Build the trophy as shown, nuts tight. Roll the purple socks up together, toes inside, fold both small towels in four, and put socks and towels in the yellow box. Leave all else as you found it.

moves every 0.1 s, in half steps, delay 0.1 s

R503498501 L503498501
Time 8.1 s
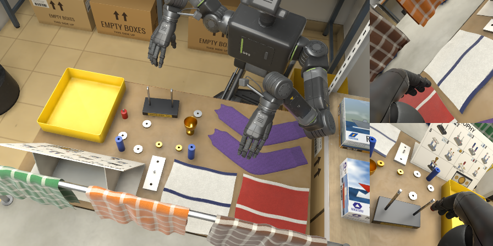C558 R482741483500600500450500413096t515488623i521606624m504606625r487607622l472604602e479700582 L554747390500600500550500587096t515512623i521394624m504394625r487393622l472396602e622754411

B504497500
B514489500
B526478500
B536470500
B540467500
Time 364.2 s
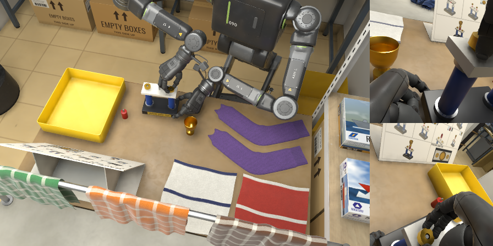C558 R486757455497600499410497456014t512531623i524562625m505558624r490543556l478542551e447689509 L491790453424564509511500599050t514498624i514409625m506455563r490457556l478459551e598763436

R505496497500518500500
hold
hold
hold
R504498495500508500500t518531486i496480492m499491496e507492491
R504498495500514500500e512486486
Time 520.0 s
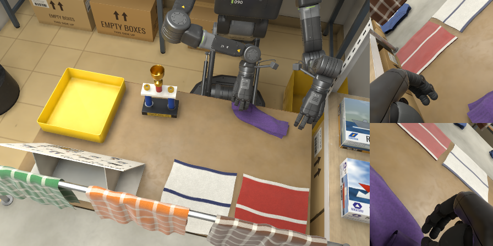C558 R561781450499600498483498402002t516540623i523557624m506557625r490540565l479539559e491711490 L611763423500600500541500591044t515483625i524424625m506424625r490460566l479461559e640766499

R503538483t499494502i501503501m500503501r500500501l500500501e512522498
R502534489r500500502l500500502
R501526494498500500500m500504502r500500502
R499518496r500500501l500500501
R500510498
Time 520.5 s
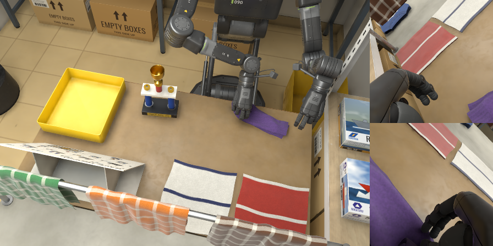C558 R562790446499600498484498401007t515536624i524559625m506558625r490540565l478539559e493716490 L611763422500600500541500591044t515483625i524424625m506424625r490460566l479461559e640766499

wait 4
Rt501499500
hold
R498500500
R497500494500498500500
R496500488500496500500
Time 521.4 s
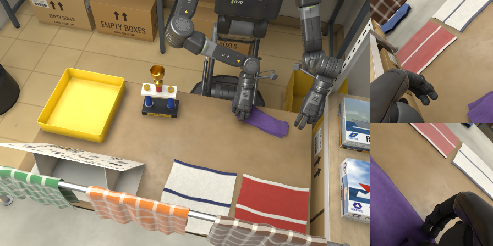C558 R562791445499600498484498401008t515535624i524559625m506558625r490540566l478539559e494717490 L611763423500600500541500591044t515483625i524424625m506424625r490460566l479461559e640766499

R493500481500492500500t501500500
R492500475500490500500
R489500469500488500500t501501500
R489500467498488500500
R489500467498488500500
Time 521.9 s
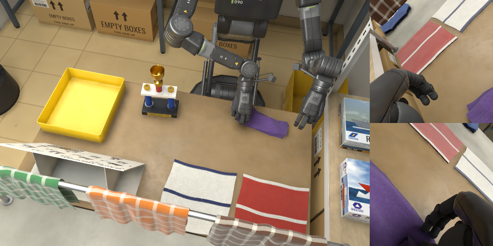C558 R561791440499600498490498400009t516534624i524559625m506558625r490540566l478539559e493716490 L611763423500600500541500591044t515483625i524424625m506424625r490460566l479461559e640766499

R489500467500488500500e496494501
R488500465500488498500t500502500e496494501
R488500465500488498500t499502500
R489500467498488500500
R489500467498488500500i499500500
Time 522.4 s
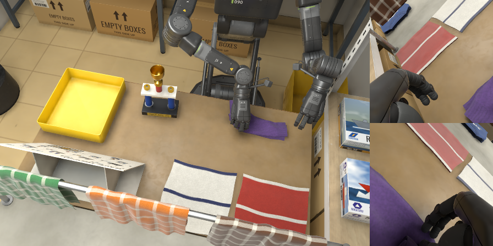C558 R559791432500600498501498400008t516535625i524559625m506558625r490540566l478539559e492715490 L611763423500600500541500591044t515483625i524424625m506424625r490460566l479461559e640766499

R488500465498486500500
R489500467500488500500i500500501
R489500467500488500500i501500500
R491500469500488500500
R491500471498488500500
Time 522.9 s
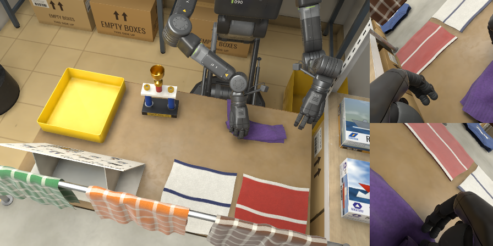C558 R557791423500600498511498401008t515536625i524558626m506558625r490540566l478539559e492716490 L611763423500600500541500591044t515483625i524424625m506424625r490460566l479461559e640766499

R492498475498490500500t499500500
R493500483e506496499
R496500490500496498500
hold
hold
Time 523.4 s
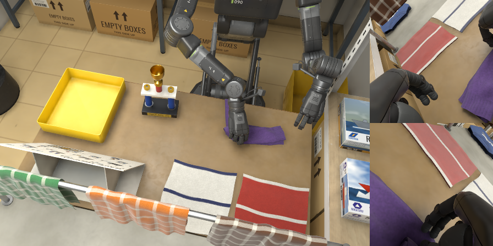C558 R556791418500600498518498402008t515535625i524558625m506558625r490540566l478539559e493715490 L611763423500600500541500591044t515483625i524424625m506424625r490460566l479461559e640766499

hold
Rt500500499
hold
hold
hold
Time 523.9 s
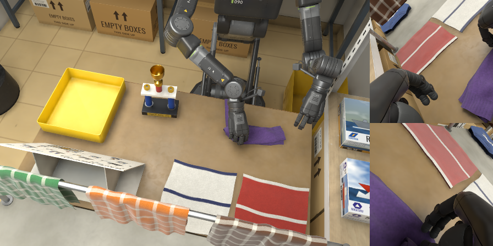C558 R556791417501600498519498402008t515535624i524558625m506558625r490540566l478539559e493715490 L611763423500600500541500591044t515483625i524424625m506424625r490460566l479461559e640766499

hold
hold
Rt500502500i499499500m500498499
Rt501506498i499497499m500496498r500500498l501500498
Rt501508498i499496499m500495498r500500497
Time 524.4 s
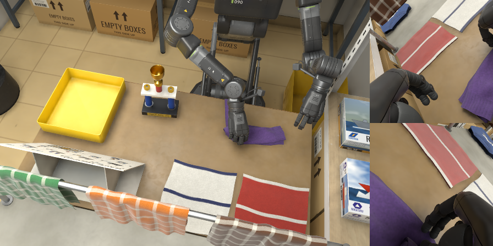C558 R556791417501600498519498402007t515536624i524558625m506557625r490540566l478539559e493715490 L611763423500600500541500591044t515483625i524424625m506424625r490460566l479461559e640766499

Rm500497499l501500497
Rt500503500m500499500r500500497
Rt500499501r500500497l501500498
Rt500498501m500501501r500500497l500500498
Rt500497501i500500501r500501498l500501498
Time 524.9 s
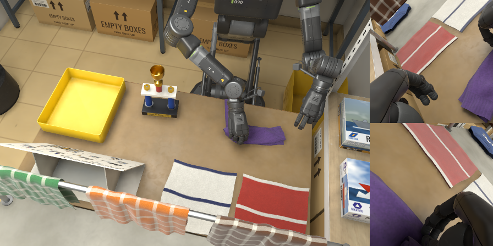C558 R556791417501600498519498402000t516542623i523554624m506554624r490540561l479539556e493715490 L611763423500600500541500591044t515483625i524424625m506424625r490460566l479461559e640766499

hold
Rr500501501l500501501
Rt500498501l500500502
Ri501501500r500500502
Rt500498501r500500502
R498492502t500496501i501503500m500502501l500500501
R498482502498502500500t500491501i500508501m500508501r500500502l500499502
R499466504t499487501i500513501m500513501r500500502l501499503
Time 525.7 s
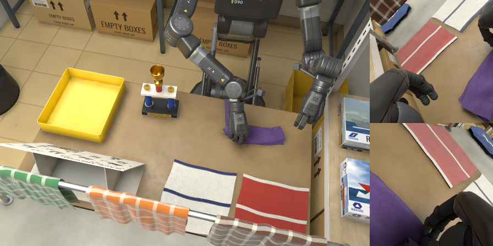C558 R555791417501600498519498402001t516539624i524555625m506555625r490541563l478540556e493715490 L611763423500600500541500591044t515483625i524424625m506424625r490460566l479461559e640766499

R499454506498504500500t500488500i500512500m500513500r500500502
R497450517498506500500t500492500m500508500r500500502
R497454531496508499500l500500501
R495466547492510499500
R496478561490510500500e471482509
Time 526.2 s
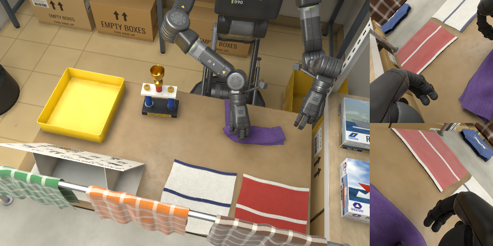C558 R555781420500600496514496401030t515524625i524569625m506570625r490541566l479539559e489710491 L611763423500600500541500591044t515483625i524424625m506424625r490460566l479461559e640766499

R497486569490512500500
R496490576490512500500
R496492576490512500500
R496492576490512500500e485500506
R498492575490510500500
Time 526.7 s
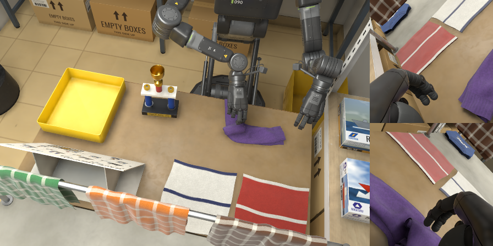C558 R554777436500599486504486401031t515524625i524570625m506570625r490541566l479539560e482708493 L611763423500600500541500591044t515483625i524424625m506424625r490460566l479461559e640766499

R498494575490510500500
R498502575490508500500
R500510575488506500500e504520499
R500516573484504501500e510522496
R501520573482502501500
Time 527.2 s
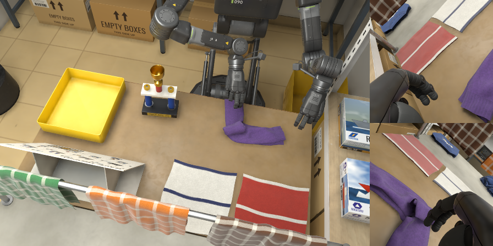C558 R554777454499597476497476403031t515524625i524570625m506570625r490541566l479539560e480711494 L611763423500600500541500591044t515483625i524424625m506424625r490460566l479461559e640766499

R502522564484500503500
R502518552486500502500
R500514540490500502500
R500510528494500501500
R499504516496500501500
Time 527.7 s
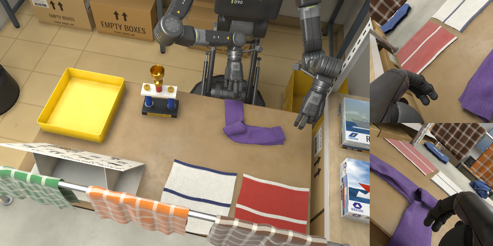C558 R555782468498593464496464407031t515524625i524570625m506570625r490541566l479539560e484719494 L611763423500600500541500591044t515483625i524424625m506424625r490460566l479461559e640766499

hold
hold
hold
R499500494506500499500
R500502486512500500500e494486501
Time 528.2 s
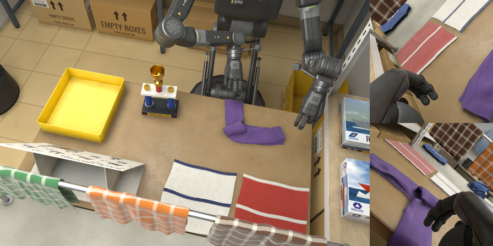C558 R554783470498593462496462407031t515524625i524570625m506570625r490541566l479539560e484720494 L611763423500600500541500591044t515483625i524424625m506424625r490460566l479461559e640766499

R498504476520500499500e486476502
R498504472526500498500
R495504468528500500500
R497504466528500500500
R497508468528500498500
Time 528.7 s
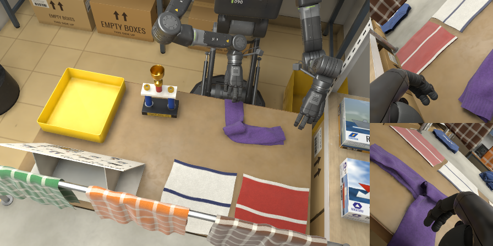C558 R554784464499598479496479402031t515524625i524570625m506570625r490541566l479539560e481716494 L611763423500600500541500591044t515483625i524424625m506424625r490460566l479461559e640765499

R498510472524500498500
R499514480518500499500
R500518488510500498500e504500497
R500522498
R498518500
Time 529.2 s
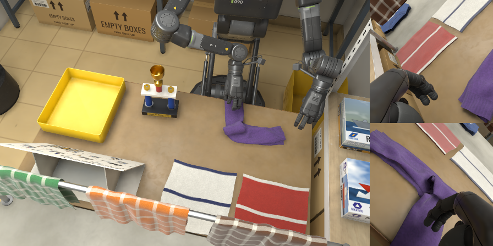C558 R554788459500600497496497400031t515524625i524570625m506570625r490541566l479539560e480715494 L611763423500600500541500591044t515483625i524424625m506424625r490460566l479461559e640766499

R498512502500500500500
R498508502
hold
R498502502
hold
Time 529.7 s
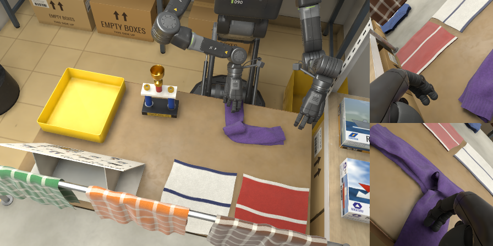C558 R554791459500600498496498400031t515524625i524570625m506570625r490541566l479539560e481716494 L611763423500600500541500591044t515483625i524424625m506424625r490460566l479461559e640766499

hold
hold
hold
hold
R494502503500496500500
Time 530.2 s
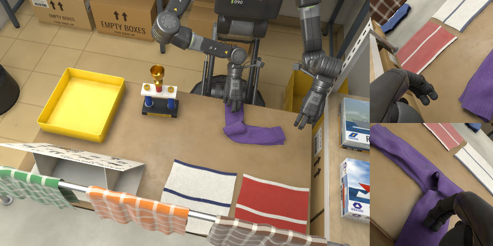C558 R554791459500600498496498400031t515524625i524570625m506570625r490541566l479539560e481716494 L611763423500600500541500591044t515483625i524424625m506424625r490460566l479461559e640766499

R488502504500492500500
R481502505500486500500t499499499
R475502506500482500500
R468500505500478500500
R466500505498476500500t499499500
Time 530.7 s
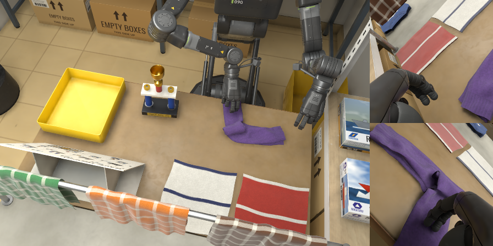C558 R551791459500600498504498400031t516524624i524570625m506570625r490541566l479539560e476715496 L611763423500600500541500591044t515483625i524424625m506424625r490460566l479461559e640766499

R466500503498474500500m500499500
R468500501500474500500t500504500i499497500m500497499r500500499l500500499e463480522
R467500499500474500500t501508499i499495499m500495499r500500497l500500497e465476522
R467500497500476500500t501509499i499495499m500495499l501500497
R467500497500476500500t500505499r500500497
